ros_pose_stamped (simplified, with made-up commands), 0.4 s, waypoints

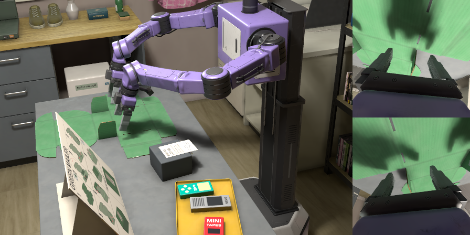R 621 -107 65, 30 14 -94, 1 99 15, 94. L 622 103 66, 31 -14 -94, 0 99 -15, 94. Base. Camera 808 1725 923, -21 -86 -47, -96 27 -5
right_pose: {position: {x: 0.6210, y: -0.1067, z: 0.0654}, orientation: {x: 0.014, y: 0.985, z: 0.073, w: 0.153}}
right_gripper: {position: 0.0940}
left_pose: {position: {x: 0.6221, y: 0.1025, z: 0.0657}, orientation: {x: -0.011, y: 0.985, z: -0.073, w: 0.157}}
left_gripper: {position: 0.0940}
base: {forward: 0.0000, left: 0.0000, turn_left: 0.000}

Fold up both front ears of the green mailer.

right_pose: {position: {x: 0.5059, y: -0.1384, z: 0.0430}, orientation: {x: 0.006, y: 0.993, z: 0.048, w: 0.109}}
right_gripper: {position: 0.0935}
left_pose: {position: {x: 0.5067, y: 0.1345, z: 0.0430}, orientation: {x: -0.004, y: 0.993, z: -0.049, w: 0.108}}
